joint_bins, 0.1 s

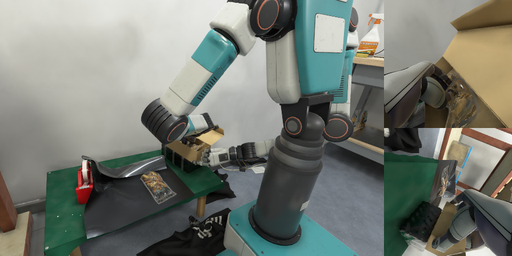R joints -8 -2 -28 81 -69 22 -31, 348 121 97, 92 21 -34, -22 97 0, 58, tips 15 -6 123, 16 101 119, 7 33 70, -8 28 65, -16 31 56. L joints 25 40 -63 105 -22 -60 84, 456 144 113, 15 1 -99, -99 -9 -15, 8, tips 16 -40 119, 23 -66 122, 6 -61 121, -8 -29 64, -17 -31 56. Torso joints 137. Camera -305 608 622, 76 -49 -42, -51 -86 6

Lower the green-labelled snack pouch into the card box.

128 128 128 128 128 128 128 116 128 128 128 128 128 128 128 128 128 128 128 128 128 128 128 128 128 128 128 128 128 128 0 128 128 128 128 128 128 128 128 128 128 128 128 128 128 128 128
